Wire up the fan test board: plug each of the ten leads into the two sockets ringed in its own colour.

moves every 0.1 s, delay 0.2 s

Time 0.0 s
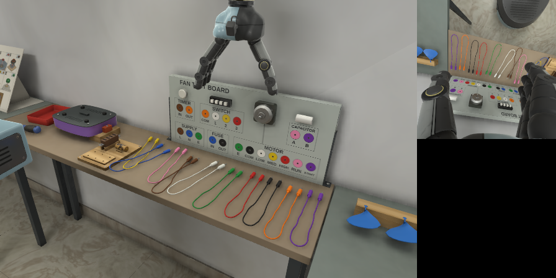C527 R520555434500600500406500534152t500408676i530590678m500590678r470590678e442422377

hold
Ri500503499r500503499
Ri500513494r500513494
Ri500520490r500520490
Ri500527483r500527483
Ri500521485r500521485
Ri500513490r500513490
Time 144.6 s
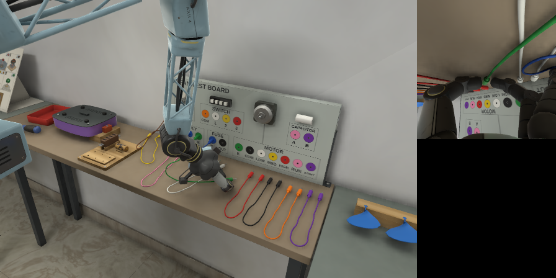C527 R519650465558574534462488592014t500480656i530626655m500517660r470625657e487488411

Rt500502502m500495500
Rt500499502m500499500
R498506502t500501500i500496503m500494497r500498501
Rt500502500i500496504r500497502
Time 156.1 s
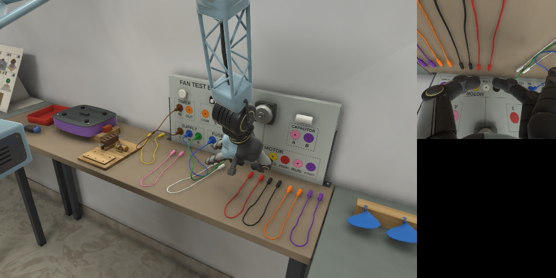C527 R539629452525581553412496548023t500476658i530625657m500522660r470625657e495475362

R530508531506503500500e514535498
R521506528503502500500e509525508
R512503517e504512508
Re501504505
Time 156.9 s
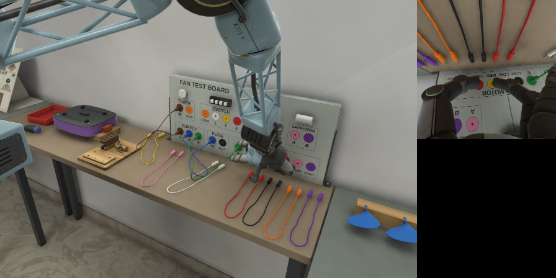C527 R556634463527575561416488552023t500476658i530625657m500522660r470625657e502491358

R496529493501501500500t500504498i500497503m500493497r500498501
R497527495t500501500i500500499m500499500r500500499
R497523497t500502499i500499500m500497499r500500499
R500518499t500507497i500497502m500490496r500496503
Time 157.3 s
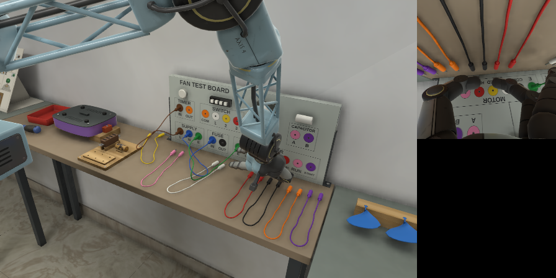C527 R554643461527574561416488553017t500478657i530624658m500518659r470623658e504498358

R501513502t500499501i500504497m500501501r500501500
R502510505t500499501r500501500
R504507507t500498502r500502498
R504506508t500499501i500505496
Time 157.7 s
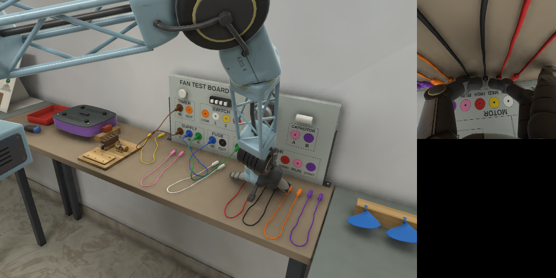C527 R554649461528574561416488553009t500481656i530618663m500513657r470622659e505503360

R503505507t500500502m500499501r500501499
Rt500504502i500501499m500495500
Rt500503502
Rt500503502i500499501m500495500
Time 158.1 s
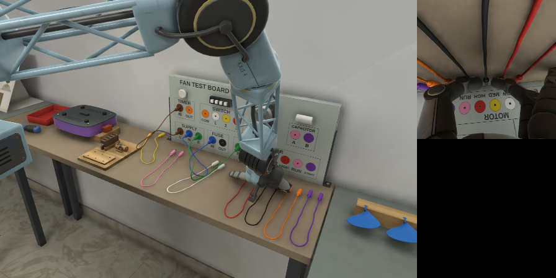C527 R556651463528574561416488553014t500481656i530625657m500518660r470624657e505505361

Rt500502502m500495500
Rt500501500i500498502m500494497r500499501
Rt500509495i500495504m500482489r500494505
Rt500516490i500492507m500472480r500493506
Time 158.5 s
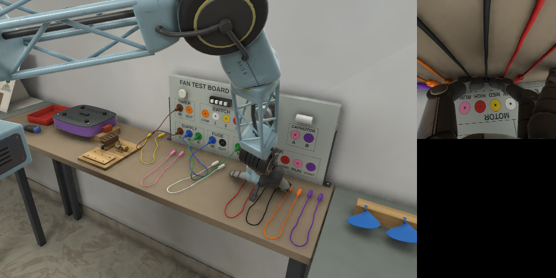C527 R556650463528574561416488553006t500484657i530626656m500514660r470625657e505505362

R499504501t500518489m500470477r500492506
R499499501i500493506m500469477r500492506
R499493500t500518489i500493506r500492506
R498486497t500519489i500492506r500492505
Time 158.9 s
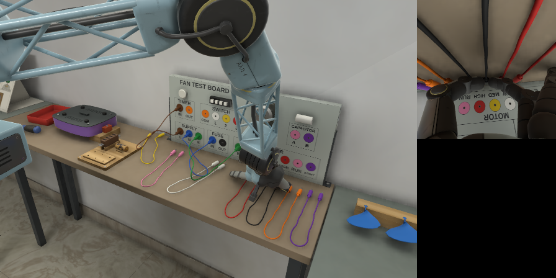C527 R556650463527574561416488552006t500484656i530623658m500513660r470617663e505505361

R496481493i500492506m500468476r500492505
R494480491t500516490i500492506m500472480r500492505
R495482492t500513492i500492505m500476484r500492505
R497490495t500510494i500492505m500481488r500492504
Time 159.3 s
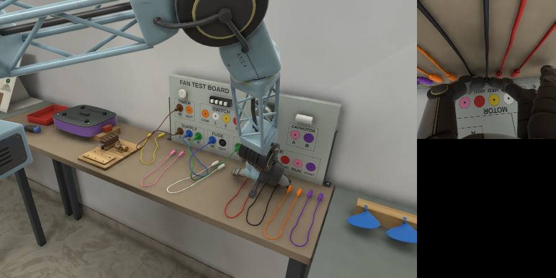C527 R555646462528574561416488553005t500485657i530614665m500514661r470608669e504500360

Rt500509495i500492505m500483489r500491504
Ri500492505r500493503
hold
Ri500498501m500483490
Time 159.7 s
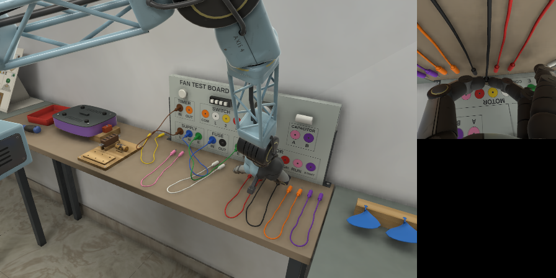C527 R554641460528574561416488553005t500485657i530605672m500513661r470598675e503495358

hold
Re499497506
Re498494511
R500499501e498494513
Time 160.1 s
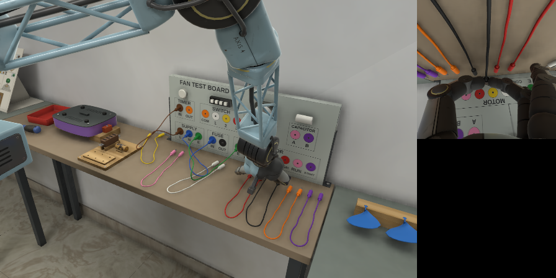C527 R554641460528574561416488553005t500485658i530600675m500513661r470594676e503495358

Re497493514
Re497493515
Re496492516
Re496492518
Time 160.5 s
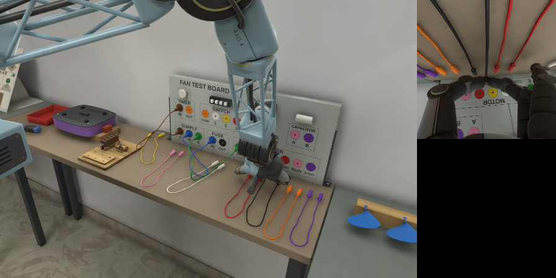C527 R554641460528574561416488553005t500485658i530600674m500513661r470594676e502493363

Re495492519
Re495492521
Re494492522
Re494493524
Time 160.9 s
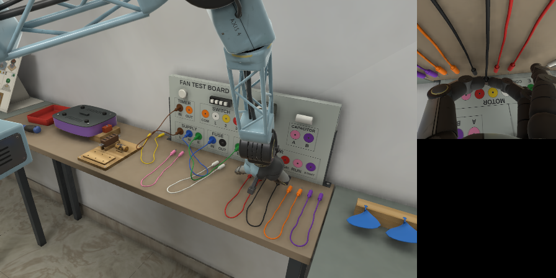C527 R554641460528574561416488553005t500485658i530600674m500513661r470594676e501490369

Re493493525
Re492493526
Re492494526
R499500501e491495527
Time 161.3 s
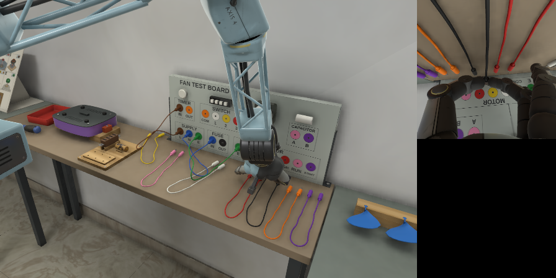C527 R554641460528574561416488553005t500485658i530600674m500513661r470594676e498487378

Re491495527
Re490497528
R501494500501500499500e490493522
R502482501502498497500e492488509
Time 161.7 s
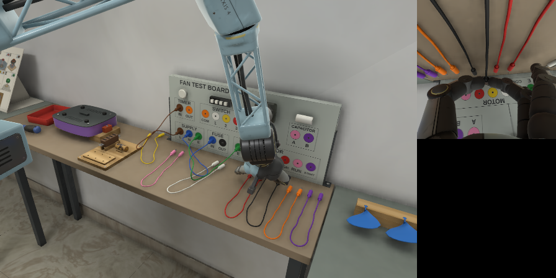C527 R554641460527574561416488553005t500485658i530600674m500513661r470594676e495485388

R504466501504497496500e492478495
R505453501506495495500
R505446502508494494500t500510494i500499500m500482489r500501500
R505442503509493493500t500512493m500479487
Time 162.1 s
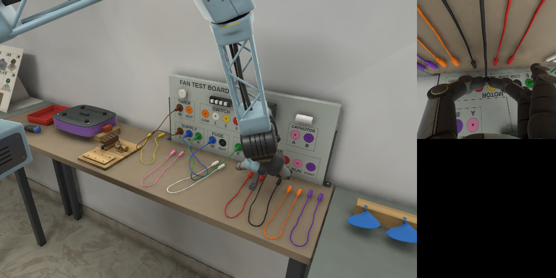C527 R555634460528571564414489550005t500485658i530600674m500513661r470594676e491480393

R506442503509493494500t500514491i500499500m500476484
R506442503508494494500t500516490i500497501m500473482
R507443504508494495500t500518488m500471478e490476480
R507443505509493495500t500519487i500497501m500468476
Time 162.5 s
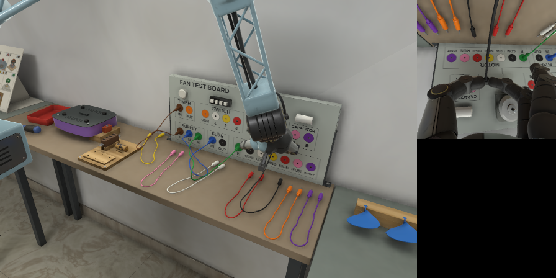C527 R557608461528560575409492541005t500485658i530599675m500513662r470595676e485464385

R508443503509493495500i500498501
R507443505508494495500
R507442507508494496500
R507442507508494496500i500499500m500469477r500499500
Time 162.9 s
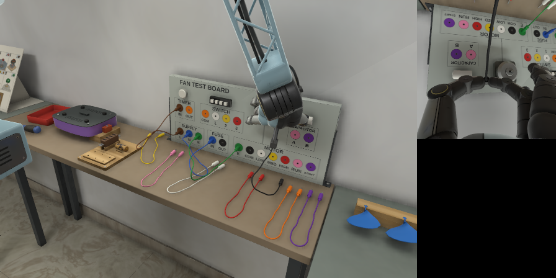C527 R560588463525550583406494533005t500485658i530596676m500513662r470595676e482457379

R508444506508494496500m500470477
R508443507508495496500i500499500m500469477e491487489
R507443508508495496500e492488489
R508443507508494496500t500517489m500472480
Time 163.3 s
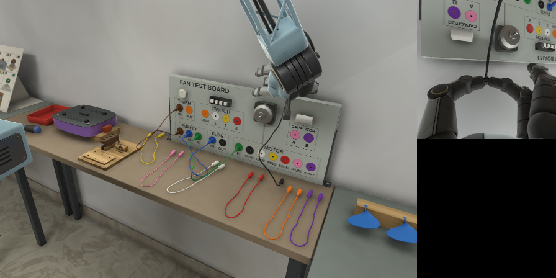C527 R563564466521540589403496525005t500485658i530594676m500513662r470594677e476450376

R507444507508494497500t500518487m500470477
R506445505506495497500t500519486m500468475
R503447502505497498500
R500452499i500501500m500468476
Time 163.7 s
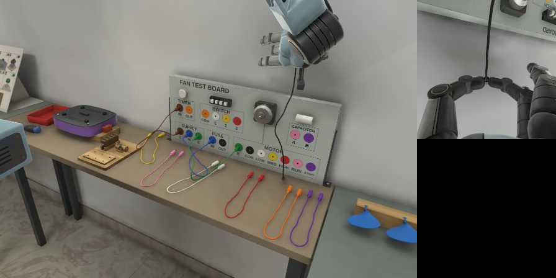C527 R565540469516529594401499517005t500485658i530594676m500513662r470594676e473445372

R498461497
R497469496t500517488i500499501m500471479r500499500
R496477495t500514491i500495502m500476484r500495502e489490493
R496485493t500511493i500494502m500481488r500494502
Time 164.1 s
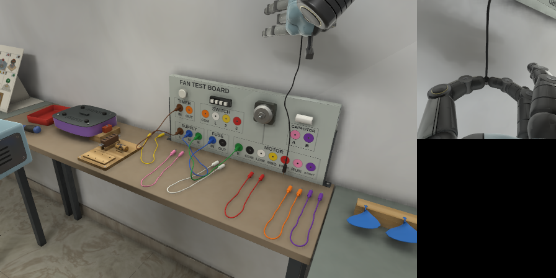C527 R566521469514525596401500514005t500485658i530595676m500513662r470594676e466438371

R495492492t500509494i500497501m500484490r500498501
R494496491i500501499r500502500
R494499491500501500500i500503499r500504499
R495500490
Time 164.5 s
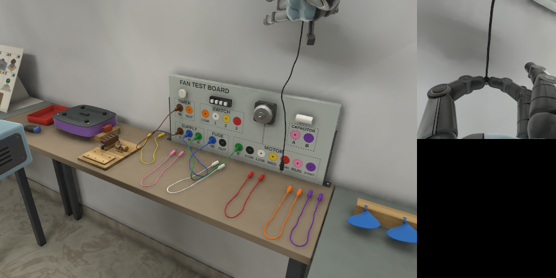C527 R564514467514525596401500514005t500485658i530590678m500513662r470589678e462434368

R494500490i500503499r500502499
R494500490
R494500490
R494501491
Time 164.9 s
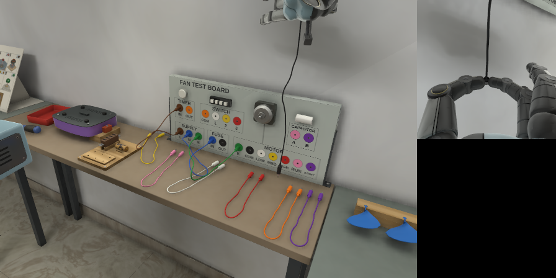C527 R562513463515525596401500515005t500485658i530593677m500513662r470593677e460432367

R495502492500500500500
R495506493
R496510494
R497515495
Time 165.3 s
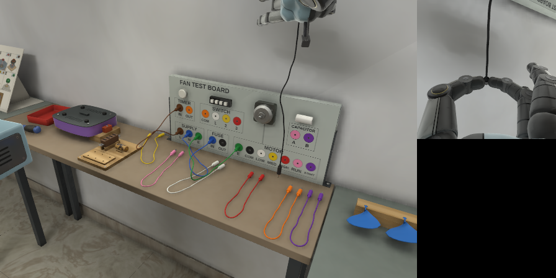C527 R560514459515525596401500516005t500485658i530594677m500513662r470594677e458431365

R499520497
R499525498500501500500
R499528497499501500500
R497530493496500501500
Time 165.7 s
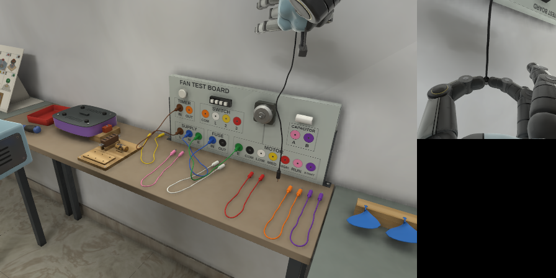C527 R559520457515524596401500516005t500485658i530594677m500513662r470594677e460432365

R495532488493500501500
R494534484490500502500t500510494m500483489e502501499
R493535481488500502500
R493537480487500502500t500512492m500479486
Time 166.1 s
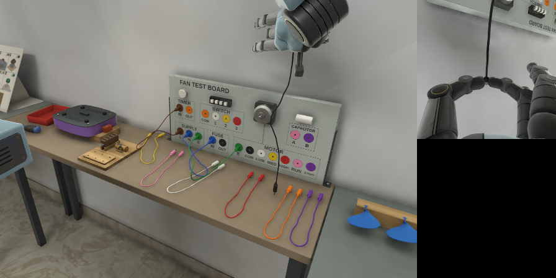C527 R558532454515529594401500516005t500485658i530594677m500513662r470594677e463435366

R492541480486500502500t500514491m500476484
R492545482486500503500t500516489m500474481
R493548483486500503500t500518488m500471479
R492552483486501503500t500519486m500469476
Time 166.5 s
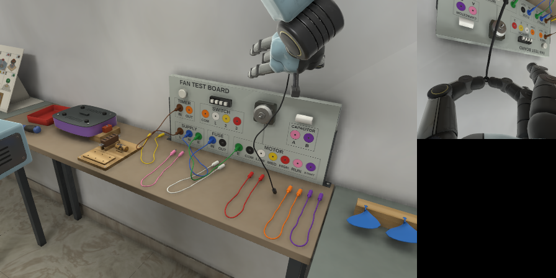C527 R555548446515545588401500516005t500485658i530594677m500513662r470594677e464436366

R488553485487503503500
R482552487489507503500e505506506
R476550489491511503500
R469547491493514504500
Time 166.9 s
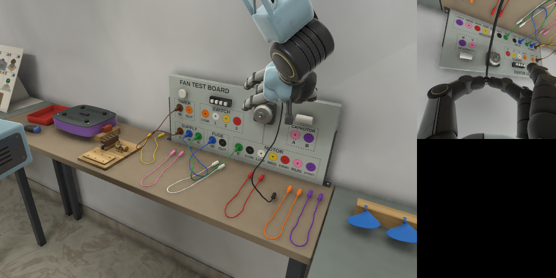C527 R551569439514561578402499518005t500485658i530594677m500513662r470594677e467439371

R465545496495516504500
R462543503496515505500
R462542510497513505500
R463539519498509504500
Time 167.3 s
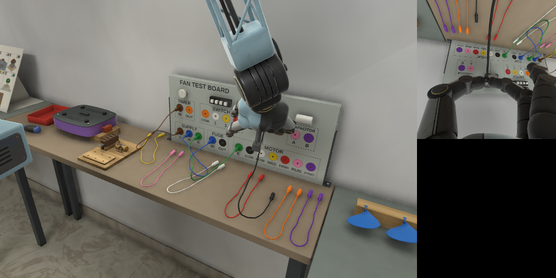C527 R540589435524569569407497535005t500485658i530594677m500513662r470594677e468441373

R464536527498505503500
R467533534499502503500
R469531538500501503500t500517488i500499500m500472479r500499500
R469530539500501503500t500514491i500496502m500476484r500495502
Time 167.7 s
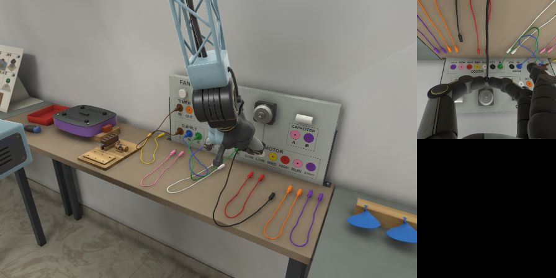C527 R525606442529572563413493548005t500485658i530594677m500513662r470594677e471446383

R470529540500500502500t500511493i500494502m500481488r500494502
R472529541500500502500t500509494i500498501m500484490r500498501
R478530543500500502500i500501499r500502499
R484530546500500502500t500510493i500504499m500483489r500504499e500528537
